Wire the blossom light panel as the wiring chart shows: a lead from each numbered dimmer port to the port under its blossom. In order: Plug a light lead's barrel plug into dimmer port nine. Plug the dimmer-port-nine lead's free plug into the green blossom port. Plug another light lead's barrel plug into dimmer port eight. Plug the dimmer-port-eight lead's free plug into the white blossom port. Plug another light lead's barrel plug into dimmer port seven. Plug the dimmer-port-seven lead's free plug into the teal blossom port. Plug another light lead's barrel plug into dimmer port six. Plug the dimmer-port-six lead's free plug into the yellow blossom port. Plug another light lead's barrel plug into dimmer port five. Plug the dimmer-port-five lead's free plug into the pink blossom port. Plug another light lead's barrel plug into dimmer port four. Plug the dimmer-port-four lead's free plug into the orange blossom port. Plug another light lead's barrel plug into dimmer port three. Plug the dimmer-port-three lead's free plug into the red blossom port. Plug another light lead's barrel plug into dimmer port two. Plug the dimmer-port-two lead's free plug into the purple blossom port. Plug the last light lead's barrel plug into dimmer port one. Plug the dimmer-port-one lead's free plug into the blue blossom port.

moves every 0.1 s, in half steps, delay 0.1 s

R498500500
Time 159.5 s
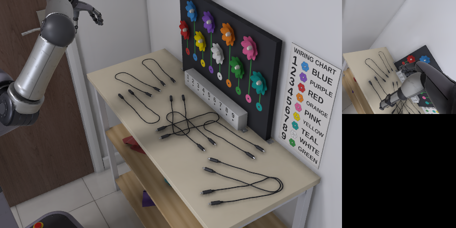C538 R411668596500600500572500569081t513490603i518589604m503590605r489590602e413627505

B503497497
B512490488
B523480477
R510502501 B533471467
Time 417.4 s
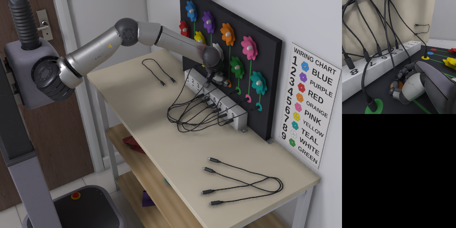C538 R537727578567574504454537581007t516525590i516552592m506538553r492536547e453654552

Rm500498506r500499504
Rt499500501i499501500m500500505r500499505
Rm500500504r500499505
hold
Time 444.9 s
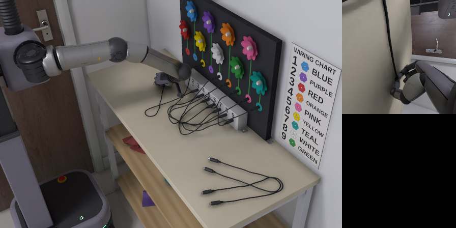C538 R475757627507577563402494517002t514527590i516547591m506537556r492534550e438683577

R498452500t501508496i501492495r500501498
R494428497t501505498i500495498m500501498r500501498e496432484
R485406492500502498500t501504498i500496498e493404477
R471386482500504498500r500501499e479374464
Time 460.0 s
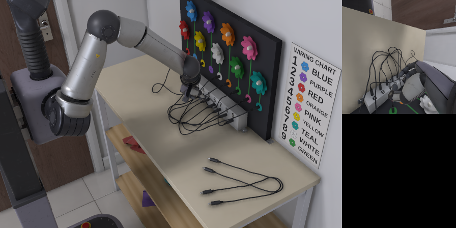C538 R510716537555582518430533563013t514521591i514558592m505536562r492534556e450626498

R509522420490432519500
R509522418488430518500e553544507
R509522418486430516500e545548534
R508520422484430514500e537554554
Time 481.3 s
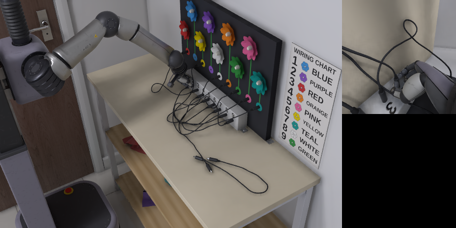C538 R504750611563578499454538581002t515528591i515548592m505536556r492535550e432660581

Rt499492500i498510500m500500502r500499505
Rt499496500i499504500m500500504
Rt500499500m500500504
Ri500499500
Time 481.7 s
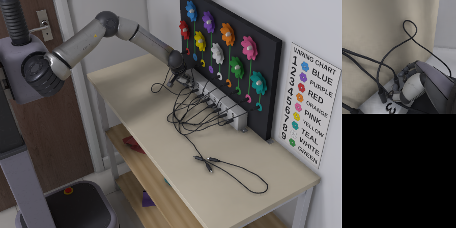C538 R503750611563578499454538581014t514521591i514558591m505536561r492533555e432660581

hold
R498496500
R496492501
R494486501
R484478500e495474491
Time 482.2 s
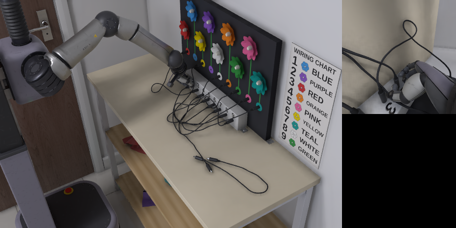C538 R503750611563578499454538581013t515521591i514558591m505536562r492533556e432659581

R473472497e492458483
R454468488e483442478
R438464476
R422456458
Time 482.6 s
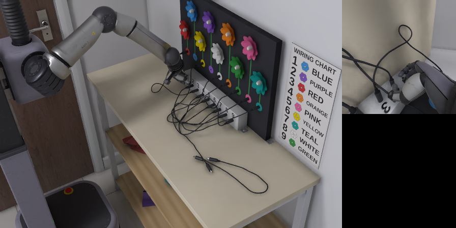C538 R498745610563577499455538581013t515521591i514557591m505536562r492533556e429650578

R416444443
R424422431502506502500
R444406425504514501500
R475410417506526503500
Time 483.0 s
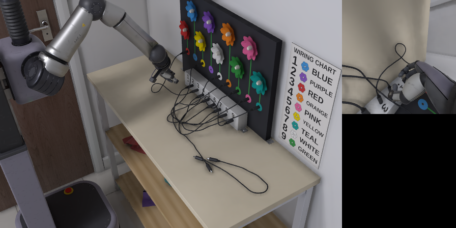C538 R485735600563577499456537582013t515521591i514557591m505536562r492533556e420634571

R502430409508538503500
R525458400510548503500e493468450
R538482394512556502500e510484456
R542494390514558500500e521492459
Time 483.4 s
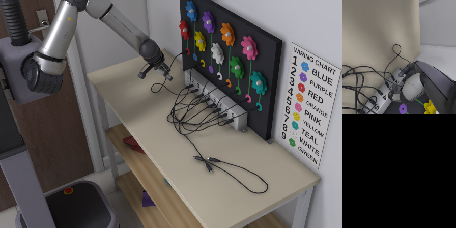C538 R486724584561578489475532592013t515521591i514557591m505536562r492533556e416627563

R542498390514558498500
R540498390514558496500
R540498390513558494500
R542498390513560494500
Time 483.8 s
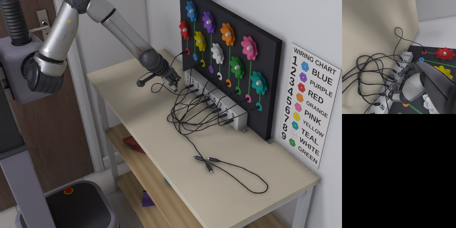C538 R493723564555580476509523597013t515521591i514557591m505536562r492533556e420627555

R542498390511560492500
R542498390511558492500
R540498390511558490500
R540498390509558489500
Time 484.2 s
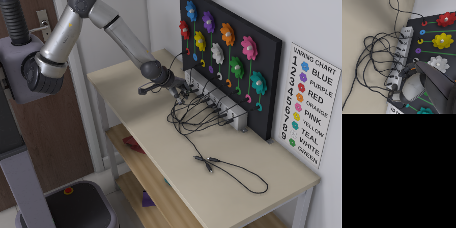C538 R500724544547580463543515589013t515521591i514557591m505536562r492533556e425628550

R540498390508560487500
R540496392506558487500
R540496390506558487500
R540498390504558485500
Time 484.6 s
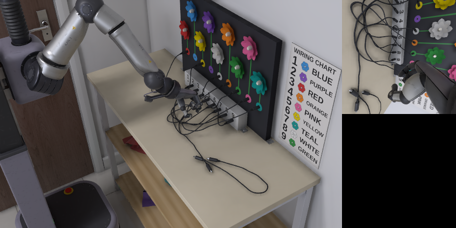C538 R507724524538580453573506569013t515521591i514557591m505536562r492533556e430633549

R538506392504558485500
R534530407502552486500
R528558422502544488500
R520578441501532492500
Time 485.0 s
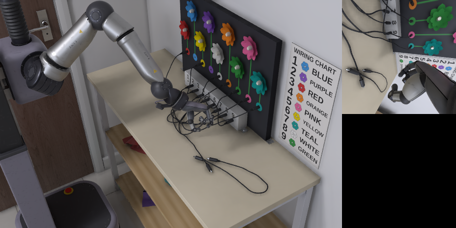C538 R514726505526579444591498541013t515521591i514557591m505536562r492533556e438643551

R515584458499522494500
R507580475499514496500
R502572488
R500556498
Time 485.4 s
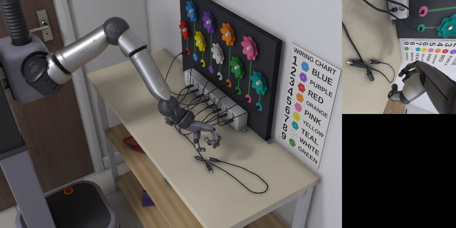C538 R516741498521578441596495528013t515521591i514557591m505536562r492533556e446658554

R498542500
R496524503
hold
hold
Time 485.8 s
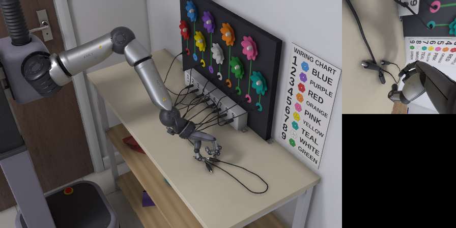C538 R516748498521578441596495527013t515521591i514557591m505536562r492533556e448663555

hold
R498498500
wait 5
R496512501498492500500
R494526501498486498500
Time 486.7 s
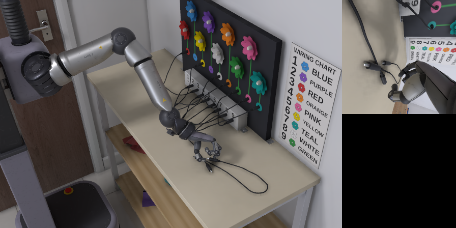C538 R516749498522578441596495529013t515521591i514557591m505536562r492533556e448663554

R492538501
R496538501
R498532502500498500500
R498524502
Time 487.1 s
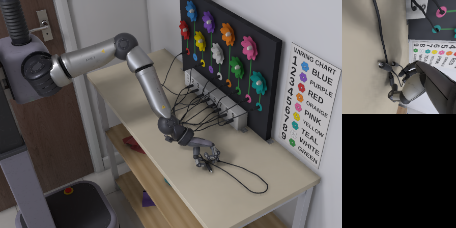C538 R516755498525577442594495534013t515521591i514557591m505536562r492533556e450669554

R498516500
R498512500
hold
hold
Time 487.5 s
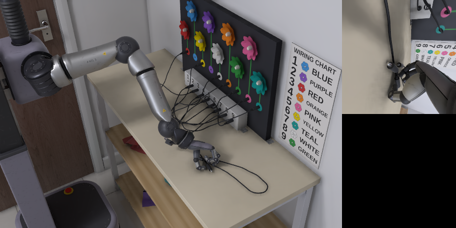C538 R516757498525577442594495534013t514521590i514557591m505536562r492533556e450671554

hold
R498504500t501504500i501495500
R498506500
Rt501504500
Ri500499500
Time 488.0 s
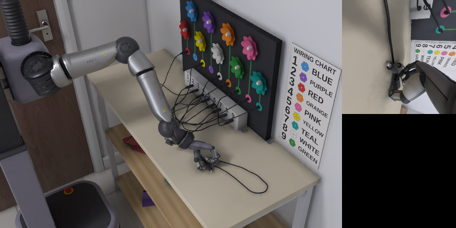C538 R516757498526577442594494534009t514525590i514556592m505536562r492533556e450671554

Rt500502500i500501500
Rt500499500i500499500
Rt500499500i500496499r500500499
R496506501t500503498i501492497m500500498r500500498
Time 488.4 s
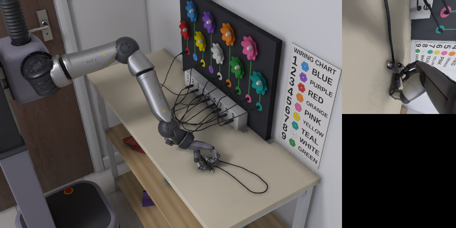C538 R516758498526577442594494534008t514525590i514556591m505536562r492533555e450671554

Rt501508497i502489496m500500497r500500497
Rt501508497i502489496
R494496499t501506498m500500497r500500498
R494486499r500500498
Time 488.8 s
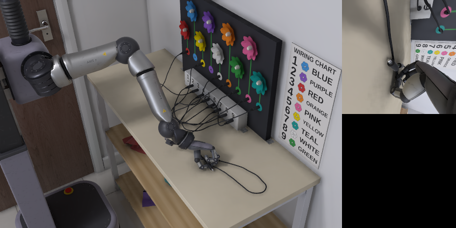C538 R516758498526577442594494534001t515530588i515551590m505536559r492533552e450671554

R496466499t501505498i502492497m500500497r500500498
R498440502t501507497i502491496r500500498
R497410506500498500500i501491496m500500497r500500498
R495388511498494500500t501508497i501491496r500501498
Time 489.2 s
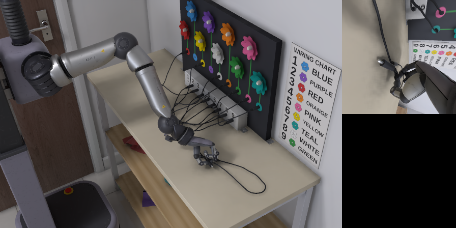C538 R516749498525577442594495534001t515529589i516550591m505536556r492533550e448663554

R493368523498488502500i501490495m500500498r500501498
R489362536499480504500
R479388557497466508500t500510496m500501499r500501499
R472426578493454511500
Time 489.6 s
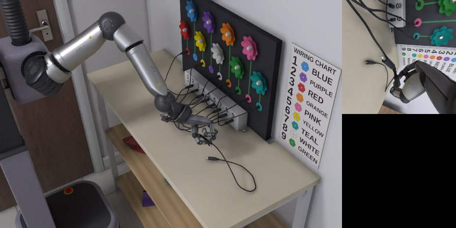C538 R514727504530577444590497544001t516529590i515549591m505537554r492535548e438643550

R467464597492444513500
R464486610490438513500
R461498614490434513500i502490495m500501499r500501499e467470508
R461500616487432512500
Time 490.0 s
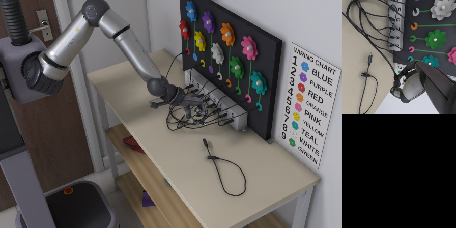C538 R509723521543577452569507572002t515529590i515550592m505538553r492535547e430633550

R459502616487432510500
R459502618487432510500
R459502616487432508500
R459500614485432506500
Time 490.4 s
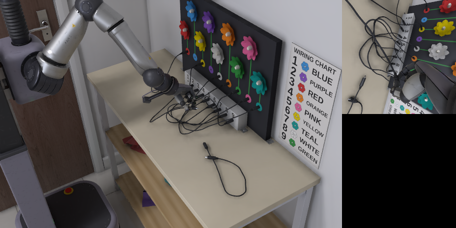C538 R503723542555576466534517593002t515530590i515550592m505538552r491536547e426631554

R461500614484432504500
R461500614484432502500
R459500612484434500500
R461502612484434500500
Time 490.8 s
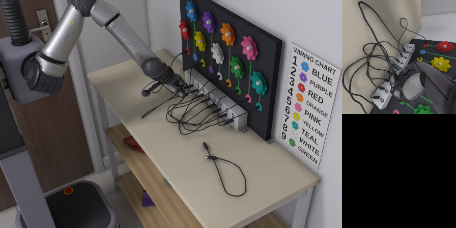C538 R496723562565574483494527596002t515530590i515550592m505538552r491536547e421630561

R473512613486438498500
R489528612486442498500
R514544603490454497500
R536550592494466497500
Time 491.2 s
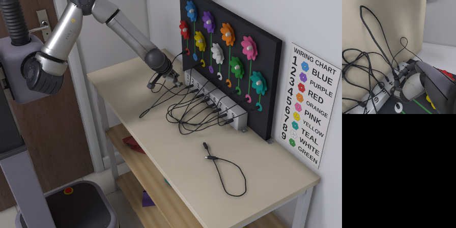C538 R494727582569573500462535586002t515530590i515550592m505538552r491536547e422634569

R552542574496478497500
R556528557498488498500
R548514540
R536506525
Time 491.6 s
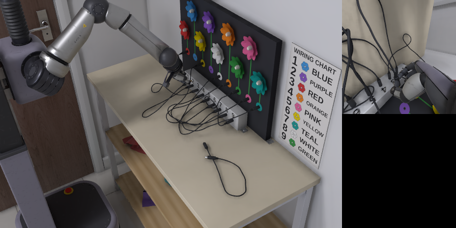C538 R503733593569572506454538580002t515530590i515550592m505538552r491536547e429644573

R520500513
R509498505
hold
hold
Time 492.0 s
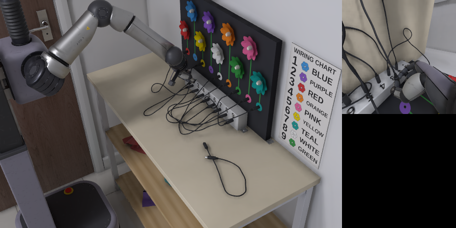C538 R506734595569572506454537581002t515530590i515550592m505538552r491536547e430646574

R509492505
R522488513
R539480521
R548476528
R548476528500498498500
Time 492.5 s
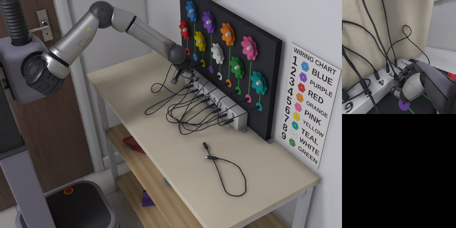C538 R511732597569572506454537581002t515530590i515550592m505538552r491536547e432650574

R544478524
R533484518
R522490513
R513496508
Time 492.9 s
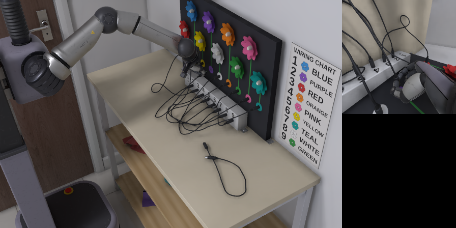C538 R518728601569572506454538580002t515530590i515550592m505538552r491536547e435654574

R509496507t502509495i502490494
R507498505
R507498505
R505498505
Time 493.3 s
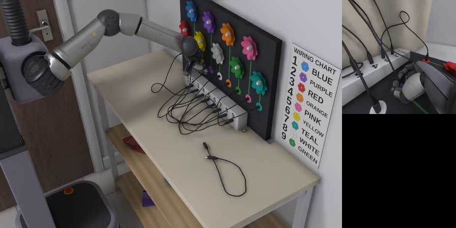C538 R520728602569572506454538580002t516529590i515549592m505538552r491536547e436656574

R505496505
R503498504
hold
R500496502
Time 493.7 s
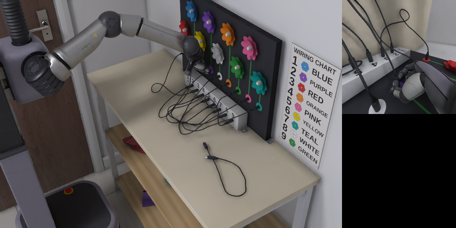C538 R521728603569572506454538580002t516529590i515549591m505538552r491536547e436657574

R498494502
R498494502
R498492502
R498492502
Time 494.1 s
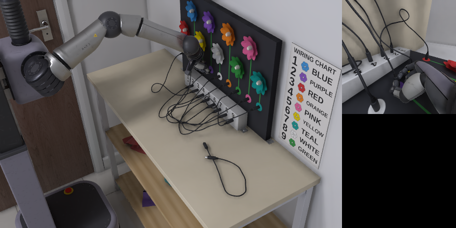C538 R521728603569572506454538580002t517529590i515549592m505538552r491536547e436657574

R498492502
hold
hold
R498494502t500512493i502488493
